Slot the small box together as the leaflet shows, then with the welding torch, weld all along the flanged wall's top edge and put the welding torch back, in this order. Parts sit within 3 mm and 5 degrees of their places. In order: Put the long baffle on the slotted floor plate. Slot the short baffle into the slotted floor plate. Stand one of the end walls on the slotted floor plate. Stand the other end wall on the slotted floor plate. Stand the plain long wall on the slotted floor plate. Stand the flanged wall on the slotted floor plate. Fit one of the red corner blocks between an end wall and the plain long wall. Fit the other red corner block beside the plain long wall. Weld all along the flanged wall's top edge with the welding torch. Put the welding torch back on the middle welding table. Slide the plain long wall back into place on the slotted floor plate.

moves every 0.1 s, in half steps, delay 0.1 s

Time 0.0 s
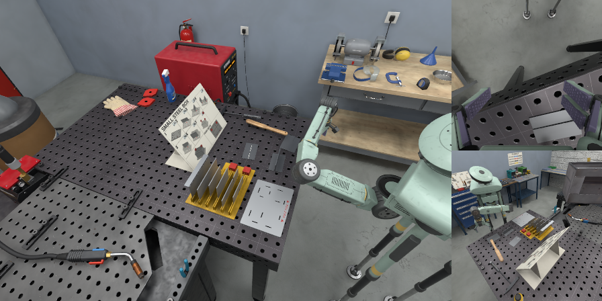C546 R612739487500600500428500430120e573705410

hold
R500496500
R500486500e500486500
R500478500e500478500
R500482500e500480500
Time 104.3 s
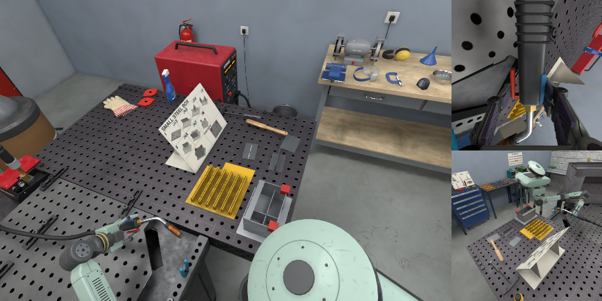C546 R400717363529563572476432570054e435719259

R583480537521496492500
R583484537520498493500
R583488534515500494500
R582492532509502496500
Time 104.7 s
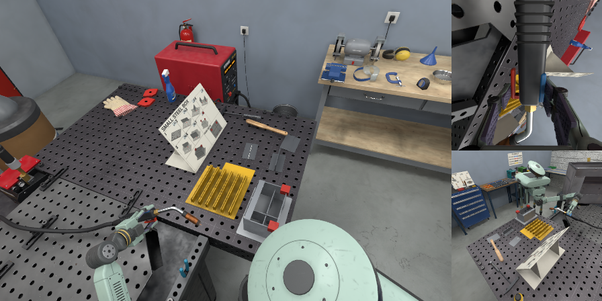C546 R416714372528551581471424558054e438726252

R584496531507502495500
R585498533
R585498533505502497500
R583498529
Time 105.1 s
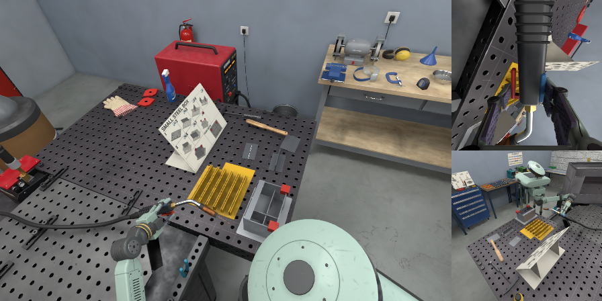C546 R432715379528547583469422555054e439726250

R575498525503504498500
R558496520
R534494510
hold
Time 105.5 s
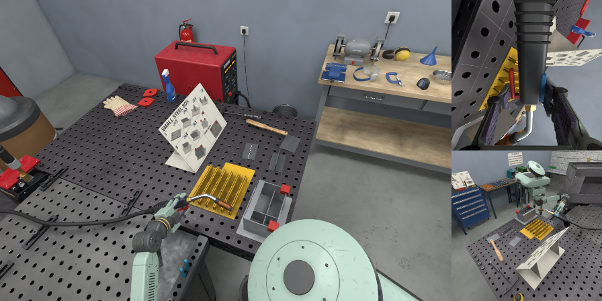C546 R446716385528546584469422554054e439723250

hold
hold
R517490493504504499500
R527488486505506504500
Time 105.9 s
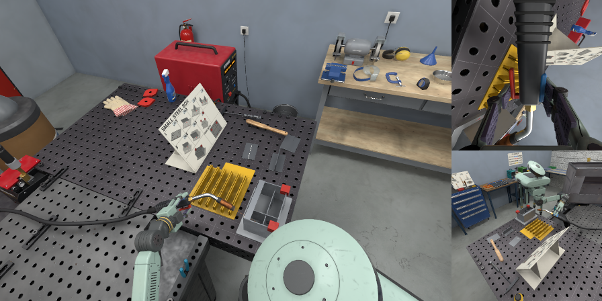C546 R447716385529546584469422554054e439723251

R530486481505508504500
R529488482503508505500
R522490489
hold
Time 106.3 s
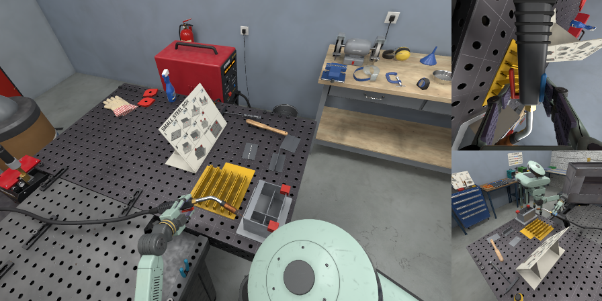C546 R451715382529546584473420553054e441724248

hold
hold
R507492500503504500505
R510492500504504502500
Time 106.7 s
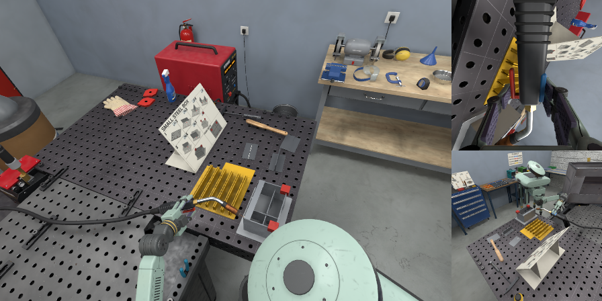C546 R452715381529546584474420553054e441723247

R511492502505504504500
R511490502505506507500
R511490502
R510490500502506503500
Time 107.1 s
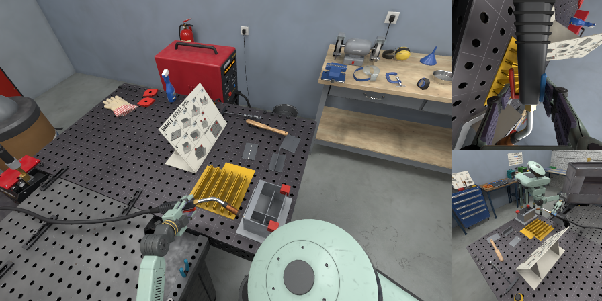C546 R452715382529546584476418552054e441724247

R509490499503506505500
hold
hold
hold
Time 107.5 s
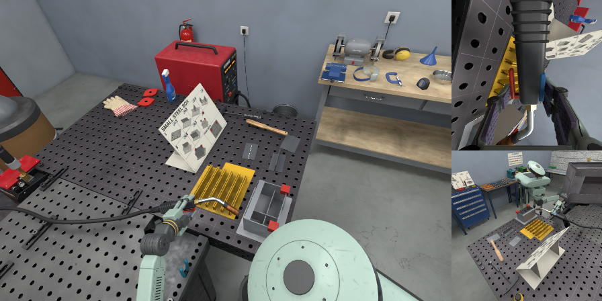C546 R453715382530546584479417552055e441724248

hold
hold
hold
hold
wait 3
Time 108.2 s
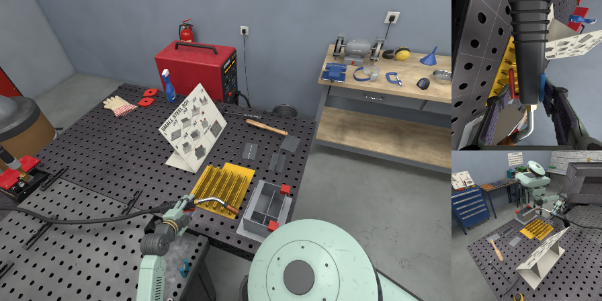C546 R453715382530546584479417552055e441724248

hold
hold
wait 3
R510490500505504504500
R510490500506506508500
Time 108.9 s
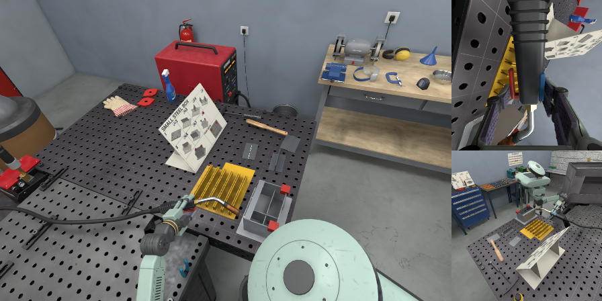C546 R453715382530546584479417552055e441724248

R509488499504508509500
R509488499504508509500
R509490499506508508500
R510490500506508508500
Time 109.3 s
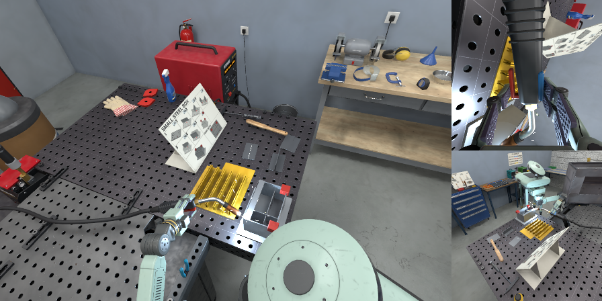C546 R453714381529546584485415551055e440725248

R508490501505506507500
R507490500503504505505
R509492499502504503504
hold
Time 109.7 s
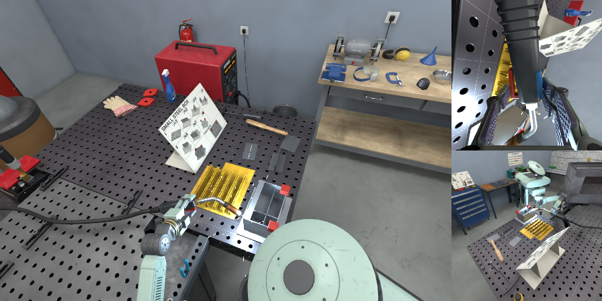C546 R453714381529545584489414550055e440725248

R507492500
hold
hold
R507492500503502500490
